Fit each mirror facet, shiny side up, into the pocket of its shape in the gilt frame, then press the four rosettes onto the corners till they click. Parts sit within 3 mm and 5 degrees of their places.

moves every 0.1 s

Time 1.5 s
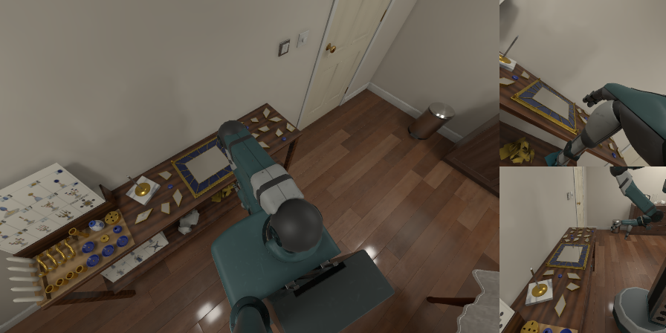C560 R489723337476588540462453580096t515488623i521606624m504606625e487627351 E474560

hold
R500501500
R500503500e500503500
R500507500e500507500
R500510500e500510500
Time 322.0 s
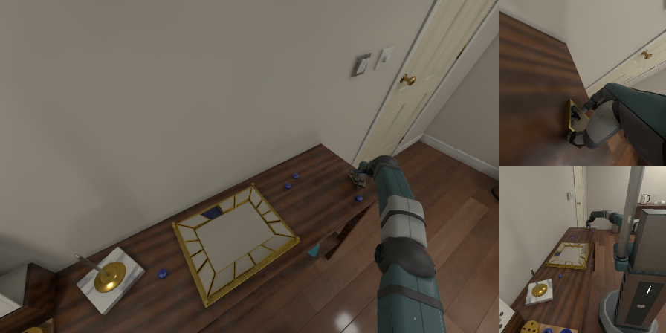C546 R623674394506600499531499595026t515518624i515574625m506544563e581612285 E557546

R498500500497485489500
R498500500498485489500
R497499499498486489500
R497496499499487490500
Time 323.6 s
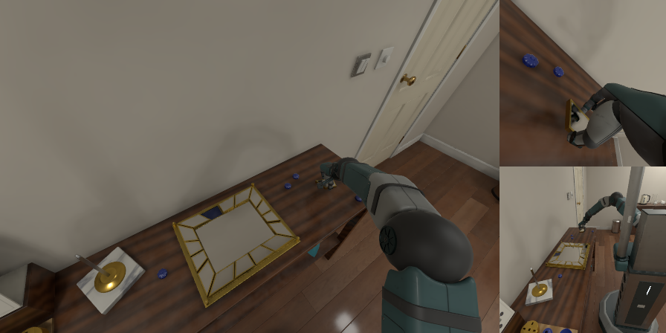C546 R579665383523597503487500599026t515518624i515574625m506544563e561571276 E557546

R448498487499495503500
R447498487499495503500
R447498487498495503500
R447498486498495503500
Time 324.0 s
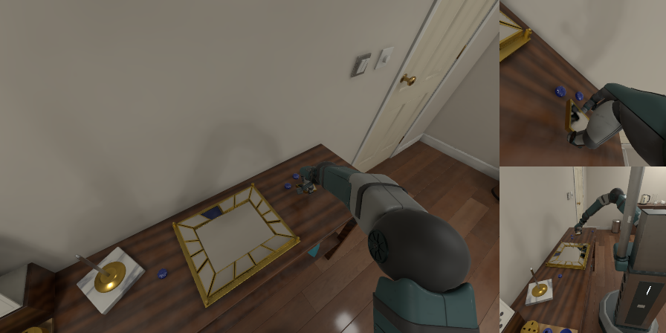C546 R559664378520598503481500598026t515518624i515574625m506544563e552565273 E557546

R447499486499495503500
R448499487499494502500t502511498m500501499
R448498487499494502500
R447498486498494503500
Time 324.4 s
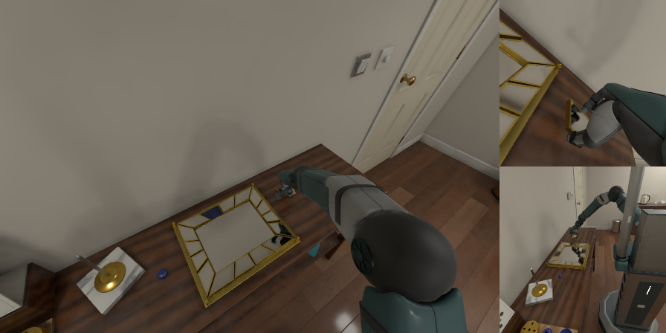C546 R535664371516599503472501596026t516518624i515574625m506545563e544561270 E557546

R447498486498494503500
R447498486498494502500
R447498487499494502500
R447498486499494503500
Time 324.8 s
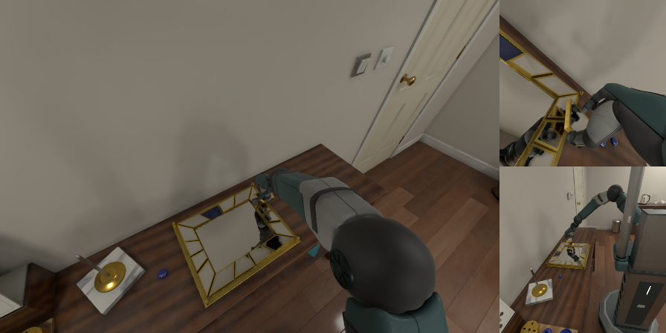C546 R512663365512599502463503593026t516518624i515574625m506545562e535560267 E557546

R447499486498494502500
R447499486498494502500
R447499486498494502500
R447498486498495502500
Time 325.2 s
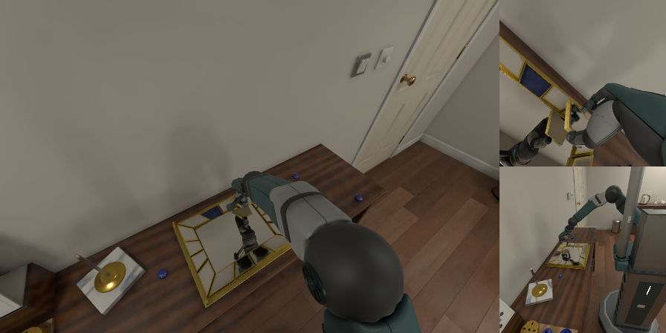C546 R490663360510600500455504589026t516518624i515574625m506545562e527561266 E557546

R447498486498495502500
R448499486498495502500
R456501488499495502500t499511498
R466503491499496501500
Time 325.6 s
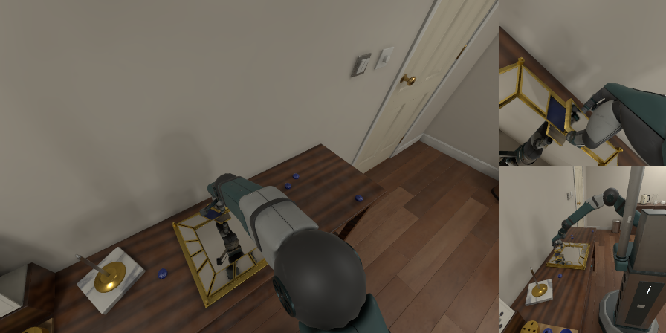C546 R469662354507600498448505585026t516518624i515574625m506545562e519564265 E557546

R479505494
R490505497500499501500
hold
hold
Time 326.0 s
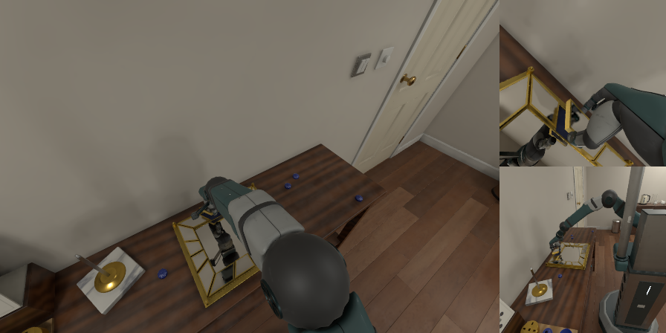C546 R464664353507600498446505584026t514518624i515574625m506545562e516566265 E557546

hold
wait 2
Rt502511498
hold
hold
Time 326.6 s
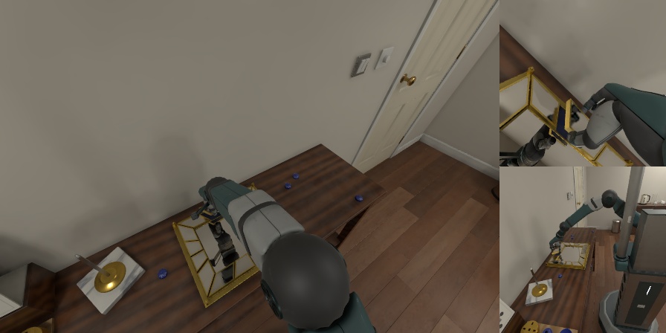C546 R463664353506600498446505584026t515518624i515574625m506545562e516565265 E557546

R499506499
R499512499
R500513500501500500500
R501510500
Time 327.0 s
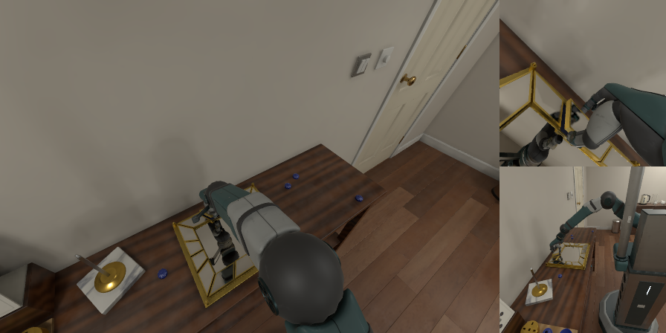C546 R463669353506600499446505584026t516518624i515574625m506545562e515567266 E557546

R502506500
R502505500
R502504500
R501503500
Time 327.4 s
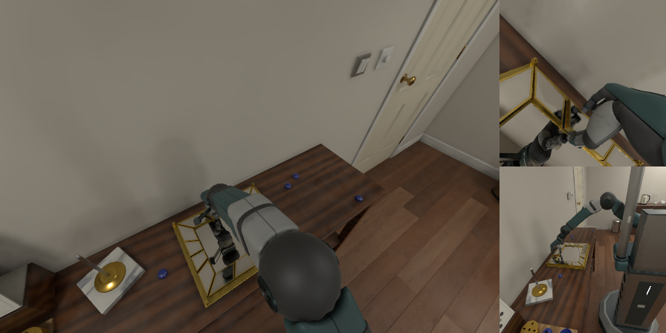C546 R464671353506600499446504584026t516518624i515574625m506545562e515568267 E557546

hold
R498501500
R497501499
R496500499
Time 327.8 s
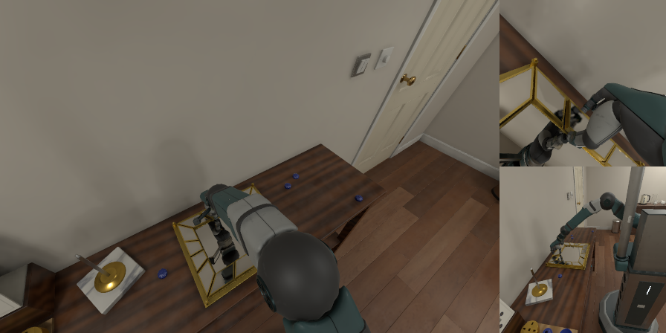C546 R463671353506600499446504584027t515518624i515574625m506545562e515569267 E557546

R496500499500500500500t500511499
hold
R500500500500500500500
R501500500t501509499i501492499
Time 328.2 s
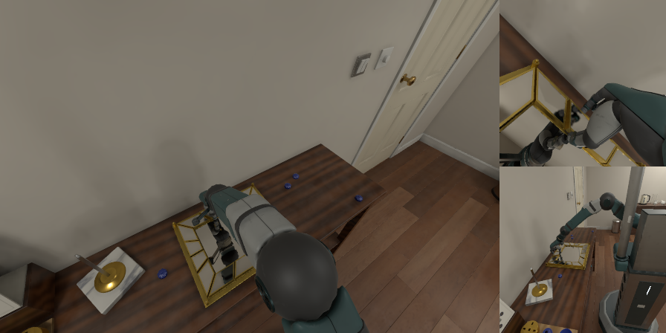C546 R463672353506600499446504584027t515517624i515573625m506545562e514569267 E557546

Rt500503500i500497500
Rt500499500i500501500
Rt500497500i500503500
Rt500495500i500505500
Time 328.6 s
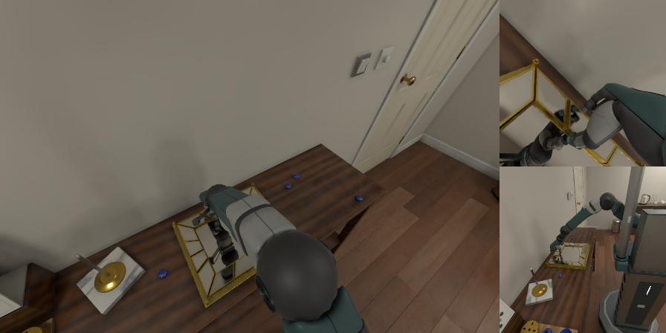C546 R463672353506600499446504584029t515516625i515575625m506545562e514569267 E557546

Rt500494500i500507500m500499505
Rt500497500m500498507
Ri500503500m500499508
Rm500500507
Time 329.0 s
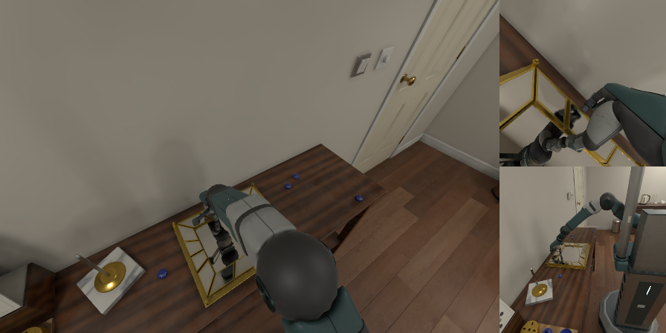C546 R463672353506600499446504584036t514511624i515582625m506544570e514569267 E557546

Rt501501500m500500505
hold
hold
R500495500
